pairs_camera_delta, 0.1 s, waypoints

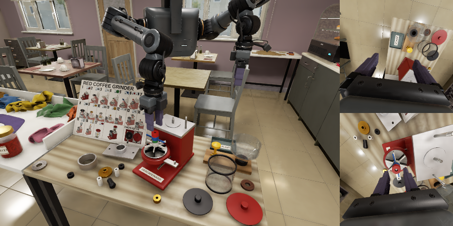R -57 44 675, -1 88 47, 62 -37 70, 38. L 293 -147 776, -1 88 47, -29 45 -84, 94. Base. Camera 1344, 1 -88 -47

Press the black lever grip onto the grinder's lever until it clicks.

R: position x=+0 y=+0 z=+0 rotation rx=+0.0 ry=-0.7 rz=-0.4 | L: position x=-1 y=+1 z=+0 rotation rx=+0.0 ry=-0.2 rz=+0.3 | base forward=+0 left=+0 turn_left=+0.9
